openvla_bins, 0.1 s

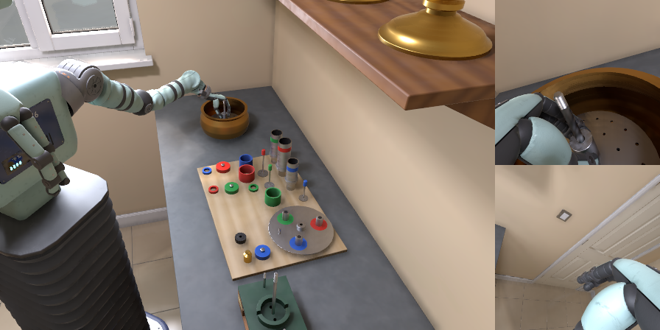R -236 2 399, 0 79 62, 91 26 -33, 81, tips 13 -10 103, 18 89 104, 3 90 105. L -100 -215 1640, 27 92 29, -81 38 -46, 18, tips 13 -24 105, 20 -53 106, 5 -55 105. Base. Camera 920, 0 -79 -62

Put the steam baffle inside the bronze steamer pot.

128 128 128 128 128 128 255 128 128 128 128 128 128 128 128 128 128 128 128 128 128 128 70 128 129 128 128 127 128 128 127 128 128 128 128
